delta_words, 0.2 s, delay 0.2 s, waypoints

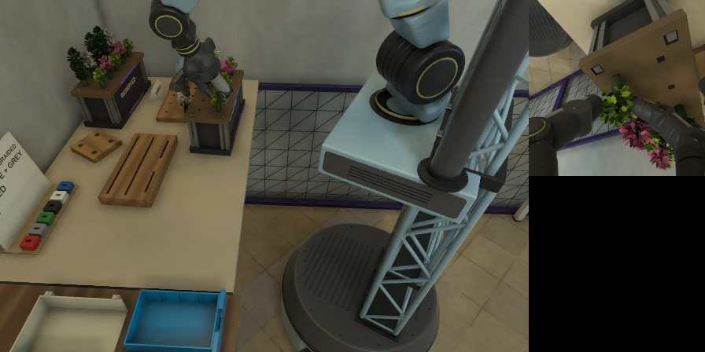R -135 526 859, 23 92 33, -79 -2 61, 28, tips 0 -26 175, 30 94 176, 0 25 178, -30 95 176. Base. Camera 1521, 0 70 71, 100 0 0

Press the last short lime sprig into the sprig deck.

R down 12 tipaway 0 close 16t500515495i500501500m500473490r500500500 B500500500
